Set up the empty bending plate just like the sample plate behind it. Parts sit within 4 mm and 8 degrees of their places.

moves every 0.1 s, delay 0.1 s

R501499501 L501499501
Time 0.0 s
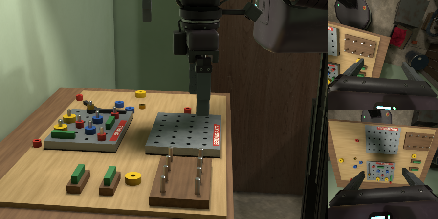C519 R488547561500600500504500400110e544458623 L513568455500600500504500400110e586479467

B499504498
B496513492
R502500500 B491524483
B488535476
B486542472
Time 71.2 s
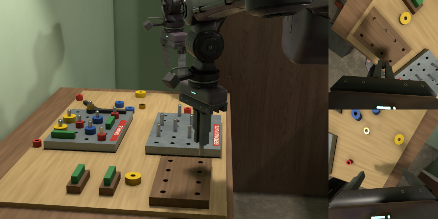C519 R507604646500600500461500592110e569506676 L519606505500600500447500585009e538514438

L507504549e459498547
L506505547e465500547
L506506541
L506507532
L504508518
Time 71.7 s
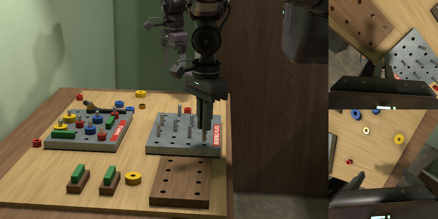C519 R507604647500600500461500592110e569507676 L523609531500600500447500584009e517513463

L502508506
L501505500
hold
hold
hold
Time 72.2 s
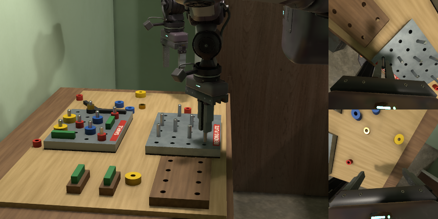C519 R507604646500600500461500592110e569506676 L524612536500600500446500584009e514515469

hold
hold
hold
L500500498
hold
hold
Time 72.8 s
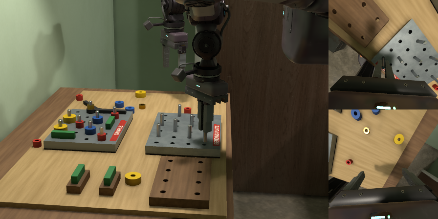C519 R507604646500600500461500592110e569507676 L524612536500600500447500585009e514515469

hold
L502501498
L501504498
L501508499
L501511499
L501512499
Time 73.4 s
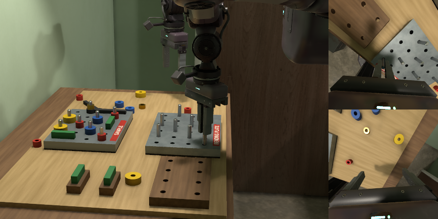C519 R507604646500600500461500592110e569507676 L524614535500600500447500584009e514516469

L501511499
L501506499
hold
hold
L501500499500500500512
hold
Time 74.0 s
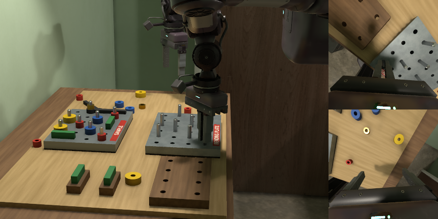C519 R507604646500600500461500592110e569506676 L524619535500600500447500585009e514519469

hold
hold
L500498498
L497495496
L492491492500498500500
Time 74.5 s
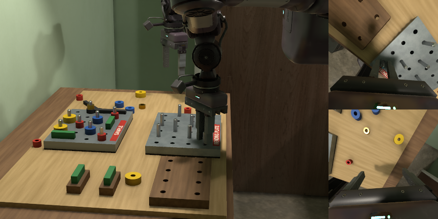C519 R507604646500600500461500592110e569507676 L524619535500600500447500585021e514519469

L482489483500492500500
L473490476501486500500e514491474
L468492471501484500500
L466494470500483500508
L466495470499482500500
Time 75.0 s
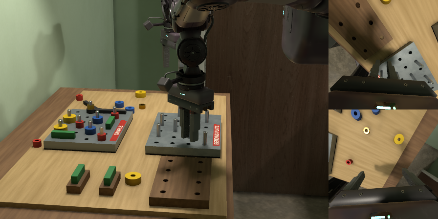C519 R507604646500600500461500592110e569507676 L512614526500600501433500574021e519515458

L466496470500482501500
L466496470500483501500
L466496470500483500500
L466496470500483500500
L466496470499483500500e501497499
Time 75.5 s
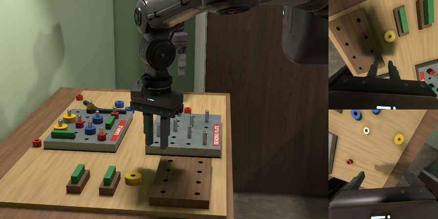C519 R507604646500600500461500592110e569507676 L493612510500600501412500547029e526516449

L466497471499483500500
L466498472500483501500
L470501474500485501500
L476503478500488501500
L486506487500493500500
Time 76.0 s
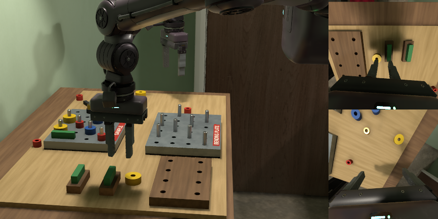C519 R507604646500600500461500592110e569506676 L474611494500600500402500518029e526516449

L495508495
hold
hold
hold
hold
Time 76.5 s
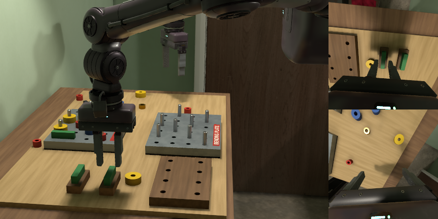C519 R507604646500600500461500592110e569506676 L470614491500600500401500512029e525517450

L501500500
hold
hold
L501500501
hold
hold
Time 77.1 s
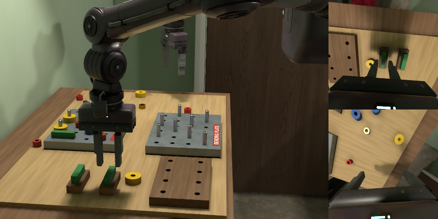C519 R507604646500600500461500592110e569506676 L470614491500600500401500512029e525517450

hold
L502508500
L501517500
L501518500
L501513499
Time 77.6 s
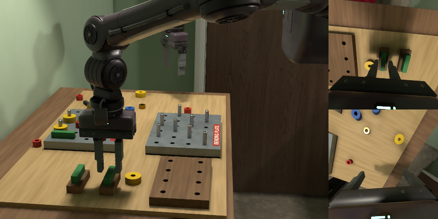C519 R507604646500600500461500592110e569506676 L470619492500600500401500512029e524519451

L501506499500500501500
L502502500
hold
L501499500500500500472
hold
hold
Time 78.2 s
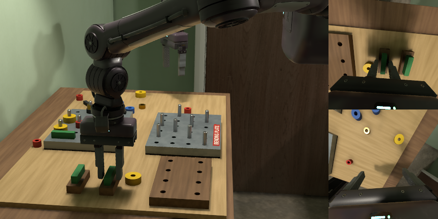C519 R507604646500600500461500592110e569506676 L470622492500600500401500512029e524521451

hold
hold
hold
L501498499
L501491499
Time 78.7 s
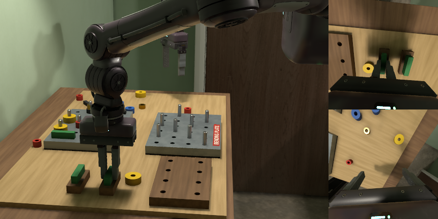C519 R507604646500600500461500592110e569506676 L470622492500600500401500512013e524521451

L502483500e500490501
L505475504
L510470510
L519473522
L528481533
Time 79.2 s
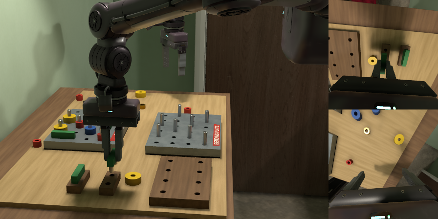C519 R507604646500600500461500592110e569506676 L472611495499600500401499512013e526516449

L532488540e493490511
L534493542e490487516
L535496541e489492517
L535497541
L535497541e486495523
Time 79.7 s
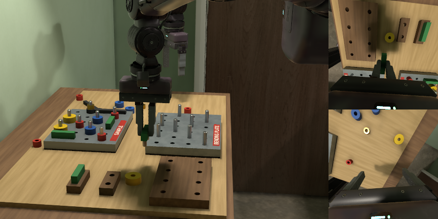C519 R507604646500600500461500592110e569506676 L490606516499600500401500512013e523511454

L535497540e485490529
L534497540e485493532
L534497541e485498533
L534497541e485502536
L535498540e487496540
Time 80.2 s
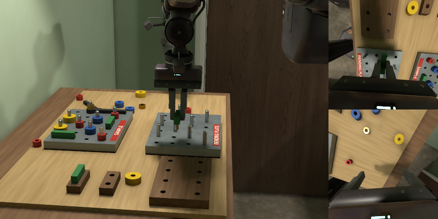C519 R507604646500600500461500592110e569506676 L509605539500600500401500512013e515508469

L535502539e490492545
L533507538e492498547
L526514530
L518520521
L510519510
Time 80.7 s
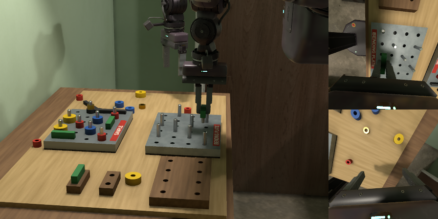C519 R507604647500600500461500592110e569506676 L526610559500600500401500512013e510508493

L504514502
L501507498
hold
hold
hold
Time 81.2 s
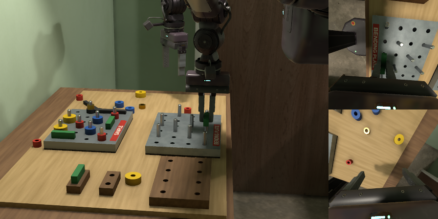C519 R507604646500600500460500592110e569506676 L527615560500600500401500512013e509513497

hold
hold
L500498499
L500498498
hold
hold
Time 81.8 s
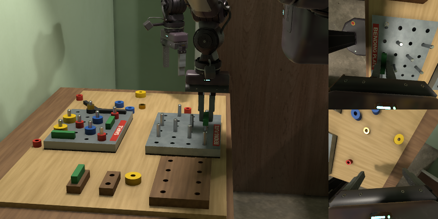C519 R507604646500600500461500592110e569506676 L527615560500600500401500512013e509512497

hold
L501501499
L501503500
L501506500
L502509499
L502510498
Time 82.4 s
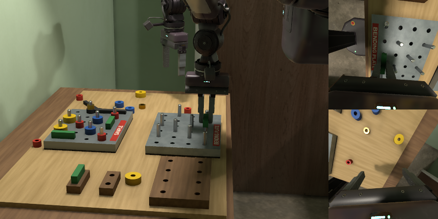C519 R507604646500600500461500592110e569506676 L527617560500600500401500512013e509514497

L501509499
L500505499
L501501499
hold
hold
hold
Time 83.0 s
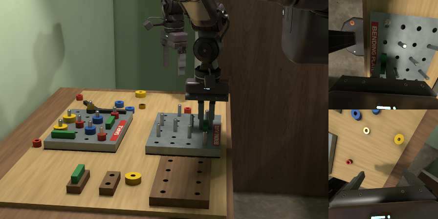C519 R507604646500600500461500592110e569506676 L527621560500600500401500512013e509516498

L501499499500500500511
hold
hold
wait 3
L501499499
L501493499
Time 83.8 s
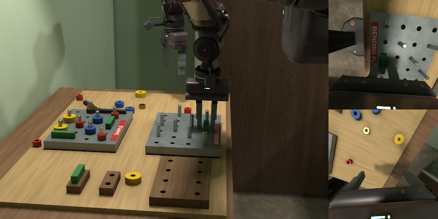C519 R507604646500600500461500592110e569506676 L527620560500600500401500512024e509516498

L500485498
L498479496e502483493
L494477492e503482489
L483482483
L472489473
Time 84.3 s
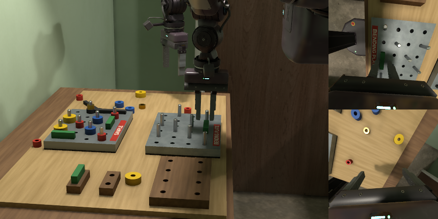C519 R507604647500600500461500592110e569506676 L525612559500600500401500512024e510510495

L465495466
L463498464500500500504
L463499464
L464499464e509496474
L463499464e509496478
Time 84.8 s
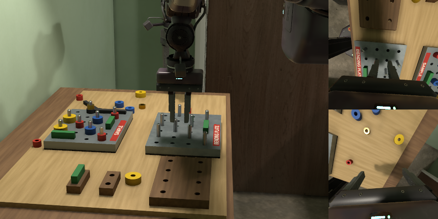C519 R507604646500600500461500592110e569506676 L507609542500600500401500512024e513507476

L463499464e508498482
L463500464
L462500464
L462500464
L463500465
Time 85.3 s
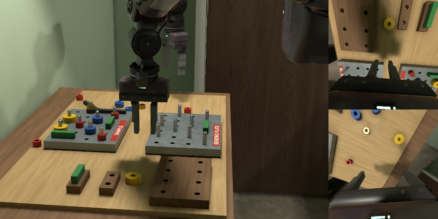C519 R507604646500600500461500592110e569506676 L485610523500600500401500512028e518506465

L463500464e501507495
L463500464e499509498
L464500465
L464501465
L468504470e493513509
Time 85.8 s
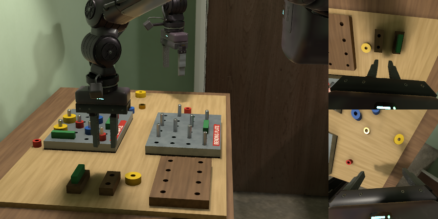C519 R507604646500600500461500592110e569506676 L464610504500600500401500512028e518509462

L475506476e492514511
L487509486e494513508
L495508494e496510505
L500505498e497505505
hold
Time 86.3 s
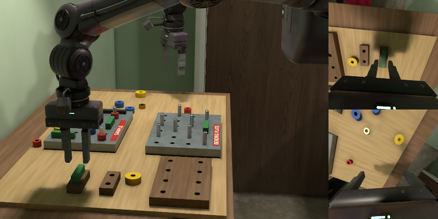C519 R507604646500600500461500592110e569506676 L452614493500600500401500512028e516515465

hold
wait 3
L502499500
hold
L502499500
hold
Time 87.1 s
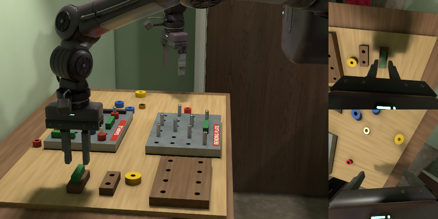C519 R507604646500600500461500592110e569506676 L452614493500600500401500512028e516515465

hold
L501509500
L501518501
L501519500
L501513500500500500472
L502507499
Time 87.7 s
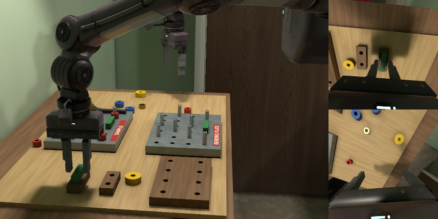C519 R507604646500600500461500592110e569506676 L452620494500600500401500512028e515518467

hold
hold
hold
L501499500
L501498500
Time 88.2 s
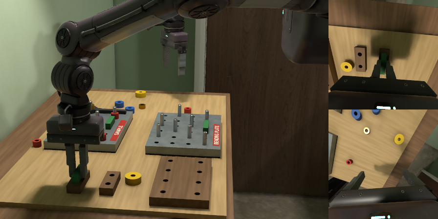C519 R507604646500600500461500592110e569506676 L452622493500600500401500512013e515519467

L501492500
L501483500
L503476501
L507473504500502500500
L517479514500511500500
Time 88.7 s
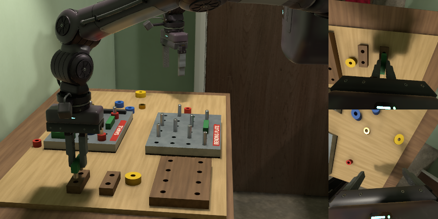C519 R507604646500600500461500592110e569506676 L453615494500600500401500512013e515516465

L527487524500522500500e504485497
L534494531500531500500
L537497535500536500500
L539499536500538500500
L538500536500538499500
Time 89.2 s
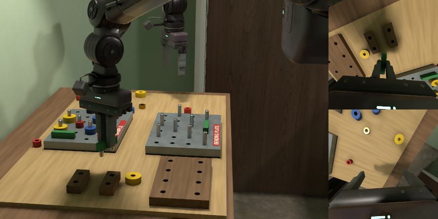C519 R507604646500600500461500592110e569506676 L469610509499600500420500559013e518509463

L538501536501538499500e495492514
L538500537501538500500e495491516
L539500536500538500500e494492518
L538502534500536500500e492496523
L533504530500532500500e492497522
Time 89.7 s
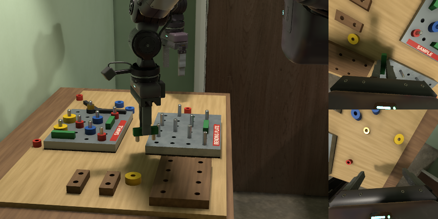C519 R507604646500600500461500592110e569507676 L490611529500600500480500598013e516504469

L527506524501526499500e493500521
L517508515501515499500
L507509506500505500500
L502505500
hold
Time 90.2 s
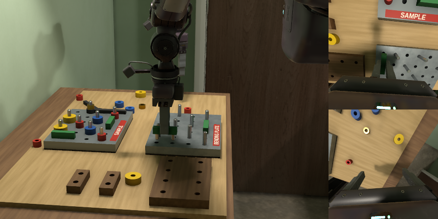C519 R507604646500600500461500592110e569506676 L499615539500600500512500599013e513504478

hold
hold
L501499499
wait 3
L501500498
hold
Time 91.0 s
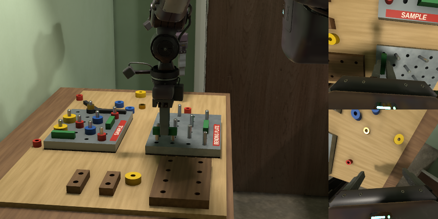C519 R507604646500600500461500592110e569506676 L499615539500600500511500599013e513504478

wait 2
L500498499
L500499500
L500501500
L501503499
L501506499
